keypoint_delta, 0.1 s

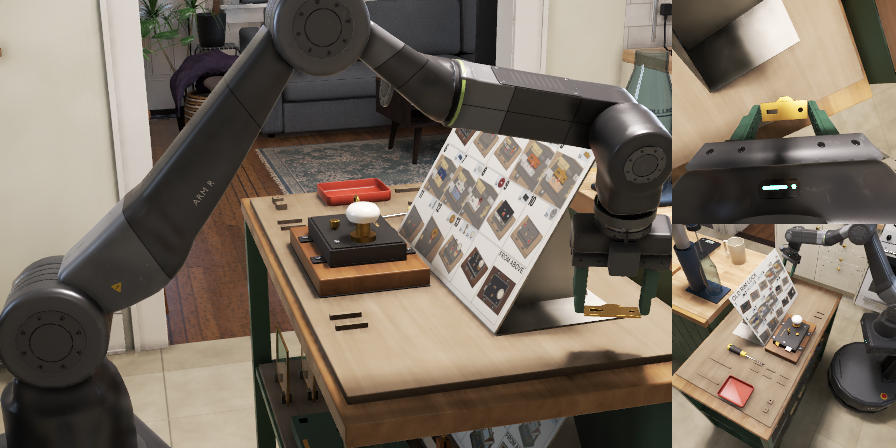R 331 459 1056, 5 95 31, 99 0 -15, 67. Base. Camera 542, -1 31 95, 100 2 0

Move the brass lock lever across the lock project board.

R446499495521499509501500484 B500500500
